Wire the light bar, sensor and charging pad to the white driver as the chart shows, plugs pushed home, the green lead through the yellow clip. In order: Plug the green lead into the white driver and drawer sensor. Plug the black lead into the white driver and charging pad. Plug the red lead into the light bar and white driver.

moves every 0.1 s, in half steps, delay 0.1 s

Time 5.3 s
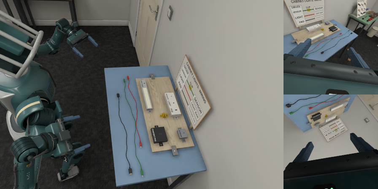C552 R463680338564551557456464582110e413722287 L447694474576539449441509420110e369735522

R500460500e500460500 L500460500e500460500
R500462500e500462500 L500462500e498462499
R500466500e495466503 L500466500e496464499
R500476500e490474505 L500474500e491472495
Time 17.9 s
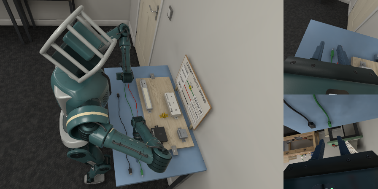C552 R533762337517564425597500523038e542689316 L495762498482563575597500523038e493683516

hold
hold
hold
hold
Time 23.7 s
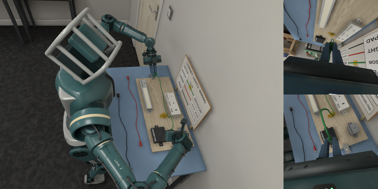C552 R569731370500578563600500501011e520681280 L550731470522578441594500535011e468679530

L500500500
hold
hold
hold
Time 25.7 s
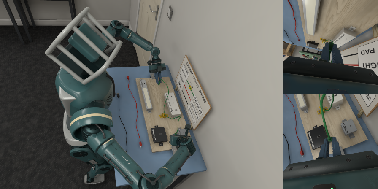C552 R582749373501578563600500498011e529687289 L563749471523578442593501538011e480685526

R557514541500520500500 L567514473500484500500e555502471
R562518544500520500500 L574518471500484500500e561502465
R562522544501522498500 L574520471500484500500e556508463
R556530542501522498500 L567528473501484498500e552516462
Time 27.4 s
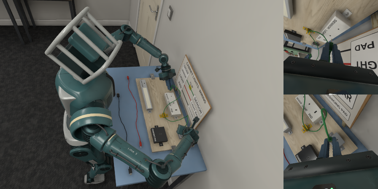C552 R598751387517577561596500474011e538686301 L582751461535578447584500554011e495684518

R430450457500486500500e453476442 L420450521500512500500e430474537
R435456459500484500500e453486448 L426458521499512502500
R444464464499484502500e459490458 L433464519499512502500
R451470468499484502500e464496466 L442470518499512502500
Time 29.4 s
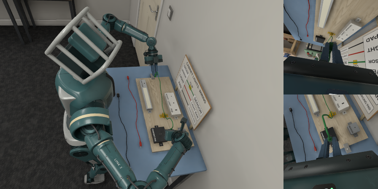C552 R569730370500578562600500499011e519679280 L551730470521578441594500534011e470677529

R494500500500506500500 L515500505500506500500
R495500503500506500500 L513500504500506500500
R497500501 L510500503
R497500501500502500500 L506500502
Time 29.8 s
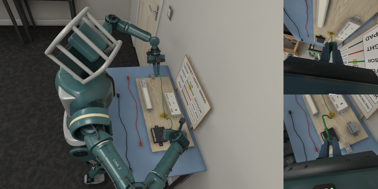C552 R567730370504578563600500494011e518679279 L555730472518578440596500529011e474677528

hold
hold
hold
R500508500 L500510500
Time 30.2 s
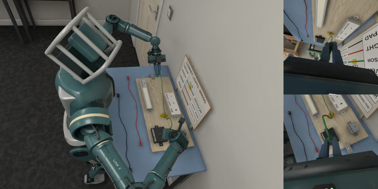C552 R567730370505578563600500493011e518679279 L556730472518578440596500528011e475677528

R500520500 L499520502
R500528500 L500528500
R500530500 L500530500
R500536500 L500534500
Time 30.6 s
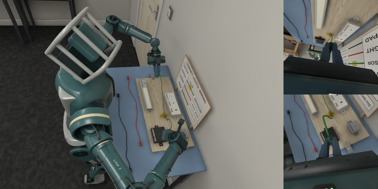C552 R567732370505578563600500493011e518680279 L556733472518578440596500528011e475678528

R502536501 L502534501
R501522498 L502522501
R501508498 L500508500
hold
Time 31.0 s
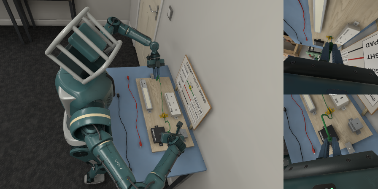C552 R567740371504578563600500493011e519682280 L556740472518578440596500528011e476681527

hold
R513514504 L516516503
R529528507e527502521 L532530504
R545530510 L546530506
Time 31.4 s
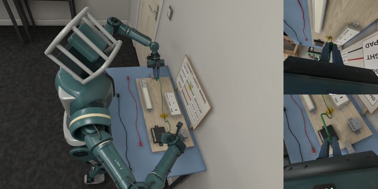C552 R568741371505578563600500493011e520682280 L557741472518578440596499528011e477681527

R555522513 L552522508
R547516517498506499500 L546516500500494500500e539502481
R543514522498510499500 L540512487500488500500
R551516531500514500500 L543514476502482501500
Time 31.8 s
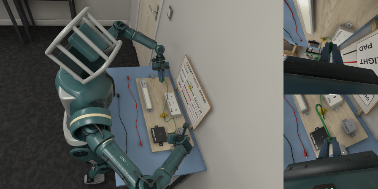C552 R579746374505578562600500492011e527684287 L568747473519578440596500530011e487683523

R563520540500516500500 L552520468500480500500
R568524544501516498500e545508558 L557524465500480500500
R566526544501516498500e540506559 L556528467500480500500
R562534538500516500500 L551534470500480500500
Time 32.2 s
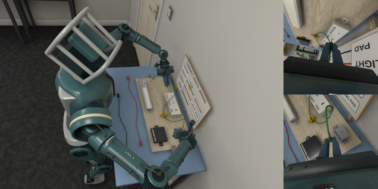C552 R591750382512578561598500481011e535686297 L578751467526578443591500542011e495685518

R554542534500516500500 L546540474500480500500
R537544522501514498500 L529540486500482500500
R518538510501512498500 L512534495501484498500
R504522501 L502520501
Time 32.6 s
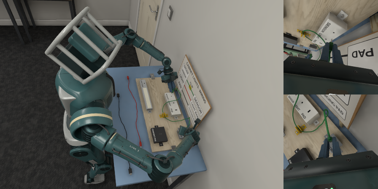C552 R603759389518578560595501470011e542691308 L588759462534578447584501555011e502688511

R500506500
hold
hold
R499506496 L503510497498500499500
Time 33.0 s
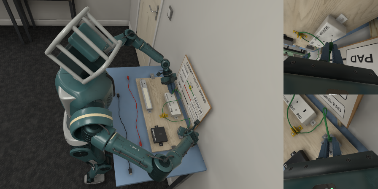C552 R604762389520578560595500467011e542692309 L588762462536578449581500558011e502689511

R498512493500502500500 L506520494498498499500
R498514493 L504520495
R499512497 L503512499
R498512499 L499512502e503500497
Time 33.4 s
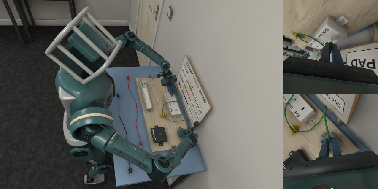C552 R603764388521578559594500467011e541693309 L589765461537577449581500559011e503692510

R498514499 L497516501
R498514499 L497518501
L500516500
hold
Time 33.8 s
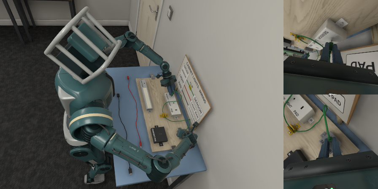C552 R603765388521577560594500467011e541694309 L589766461538577449581500559011e503692510

hold
R498514499 L500514500
R499524497 L500522500
R497530497 L497530501
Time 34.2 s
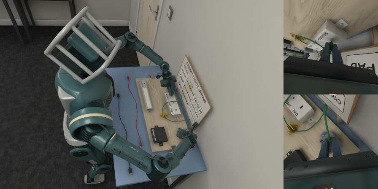C552 R603766388522577560594500466011e541695309 L589767461537577448581500559011e503693510

R497536497 L497536501
R497536497 L497534501
R497526497 L497526501
R499516497 L498516499
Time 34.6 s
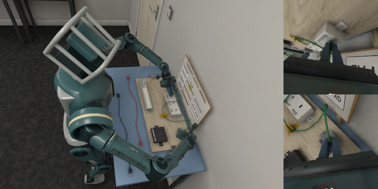C552 R603767388522576561594499466011e541697309 L589768461539576448581500559011e503695509

R500506500e506486506 L501506498
R500500500 L503500499
R500498500 L503498499
hold
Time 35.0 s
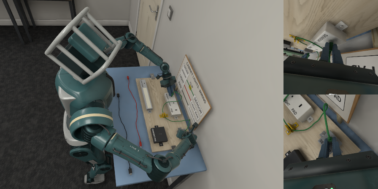C552 R603767388521577560594500467011e541695309 L589768461537577448581500559011e503694510

hold
R500498500500500500517 L503498499500500500517
hold
R500498500 L501498498
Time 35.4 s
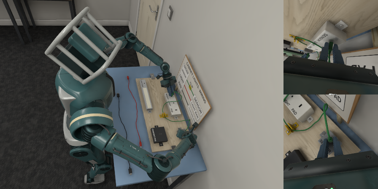C552 R603767388521578559594500467016e542694310 L589768461537578449581501559014e504694509

hold
hold
hold
R499494496 L496494505
R495482484 L490482514
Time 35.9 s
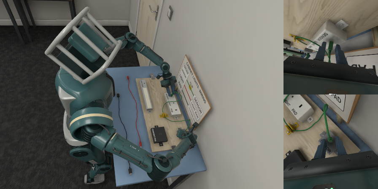C552 R603767388521578559594500467028e542694310 L589768461537578449581500559028e504693509

R488466471500500500517 L481468521500500500517
R480456462 L468458528e469466532
R470458455494498500500 L454456528506502502500
R458466452483494501500 L443466522515504507500
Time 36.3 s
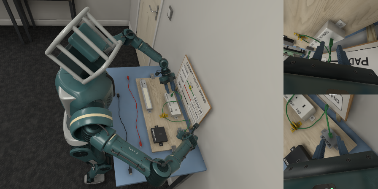C552 R601761382521578559594500466038e539690303 L585762465537578449581500559041e499689514

R448478450474492502500 L433480513524506512500
R441492453468490503500e486450479 L429492505531508514500e489470509
R436500455463490503500 L426502502533508514500e491454503
R434506456463490503500 L425508500533508514500e499452496
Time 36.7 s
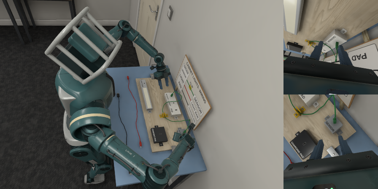C552 R590756372518587546596495472045e534680295 L571756468529587461583497555045e492679519

R434510456463490503500 L424508495535508517500e499474497
R435508459463490503500 L425510493535508517500e501488498
R433508460463490503500e495490496 L426510496535508515500e505496497
R433508460463490503500e497498497 L426510496535508515500e513496491
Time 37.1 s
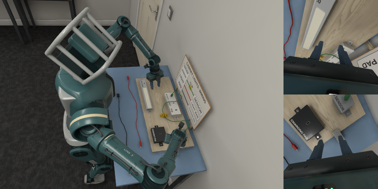C552 R576757363514596522598491480045e532673293 L555758468517597483587493549045e492672519

R433508458463490505500e500502500 L426508494533508514500
R433508458463490503500e502508501 L424506495533508516500e522496482
R433508458463490503500 L425506498533506516500e524504484
R435506459463490503500e510502514 L426506496535506515500
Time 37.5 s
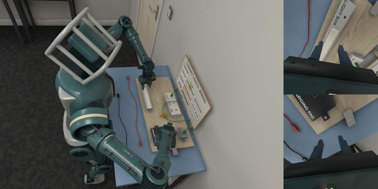C552 R561759354511599496599489491045e531674292 L538760467506600507591491541045e495671517

R435504459463490503500e508514507 L426506496535508515500
R433504458465490504500e510516514 L426504496533508516500
R433504458463490503500e517510520 L424504495533508516500
R435504461463490503500e523508532 L426504496533508514500
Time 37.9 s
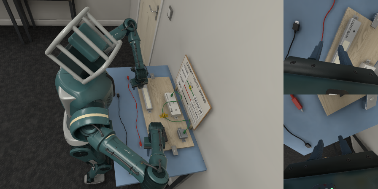C552 R547760345510595471599489501045e533676294 L522760466497595532594491534045e503670510

R435502461463490503500 L428504496533508514500
R435502459463490503500 L426502494535506517500
R435502461465490504500 L426502494535506517500
R435502461465490504500 L426502494533508516500
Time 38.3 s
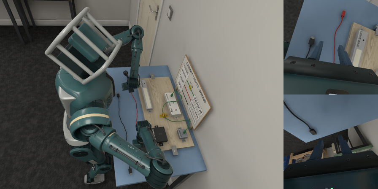C552 R533760336512584447599493511045e538678301 L506761466490583555596494527045e514674498

R444500466466492502500e530526558 L434500496531508514500e541534421
R456498474468492503500e530522566 L449498497527506513500e536528425
R474498483479494502500 L469498499520504510500e519518452
R490500493491498501500 L487500500509500505500
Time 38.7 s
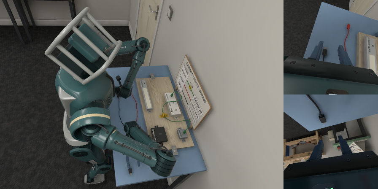C552 R521760329515568429598498519045e544684313 L493761465486566574598498520045e523681481

hold
R500500500
hold
R498510499500500500489 L501510498500500500489
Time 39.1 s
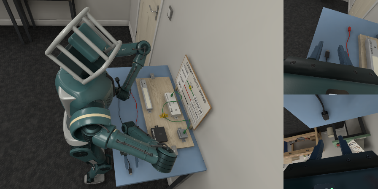C552 R520760328515566426598500520045e545685315 L491761465484562577598500520045e524682479

R497528501 L501528496
R497548503 L500550492
R496566505 L500566492
R497566503 L502566492
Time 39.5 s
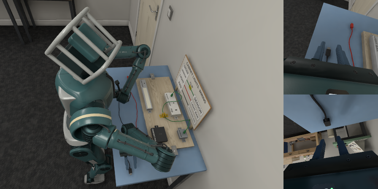C552 R519768328515565426598500520034e545689317 L491768464484562577598500520034e524687477

R497552501500502500500 L501554496
R499536502 L501538498
R500526500 L500528500499500502500
R500516500 L500516500
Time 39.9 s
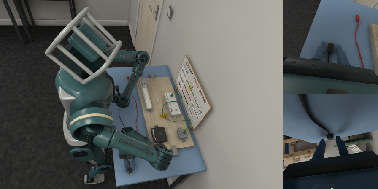C552 R519778328515565425598500519034e545698320 L491779463484562577598500520034e524696473

hold
hold
R500500500
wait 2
R500502500 L500502500
R500502500499500502466 L500504500500500500466
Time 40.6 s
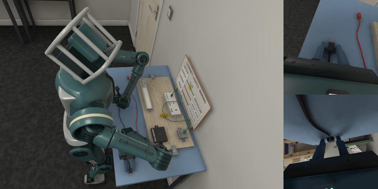C552 R519780328515565426598500519034e545699321 L491780463484562577598500520034e524698473

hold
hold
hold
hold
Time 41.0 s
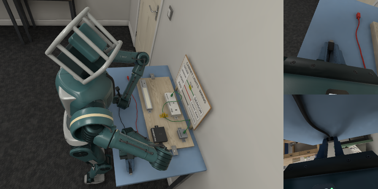C552 R519780329515565425598500519018e545699321 L492781463484562577598500520018e524698473

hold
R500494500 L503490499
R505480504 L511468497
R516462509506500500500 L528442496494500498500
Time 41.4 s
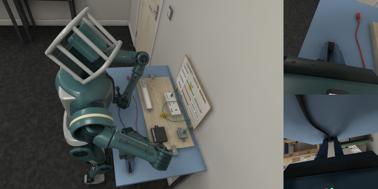C552 R519779329514565426598501519018e545699321 L492779463484562577598500520018e524697473

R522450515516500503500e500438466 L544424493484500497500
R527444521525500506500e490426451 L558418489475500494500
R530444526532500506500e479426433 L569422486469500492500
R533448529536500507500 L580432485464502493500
